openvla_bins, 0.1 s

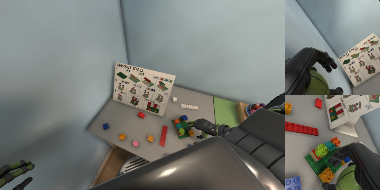R 303 222 560, -3 64 77, -61 -62 49, 43, tips 15 18 124, 24 76 126, 7 75 125, -10 41 63, -22 40 57. L -344 236 280, 33 -13 93, -29 93 23, 42, tips 15 -18 124, 24 -76 126, 6 -75 125, -10 -40 66, -21 -39 59. Base. Head -19 51. Camera 637, 0 -63 -77

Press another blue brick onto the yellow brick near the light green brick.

127 130 126 128 113 110 111 128 128 128 128 128 128 128 128 128 128 128 128 128 128 128 128 128 128 128 128 128 113 128 128 128 128 128 128 128 128 128 128 128 128 128 128 128 128 128 128 128 128
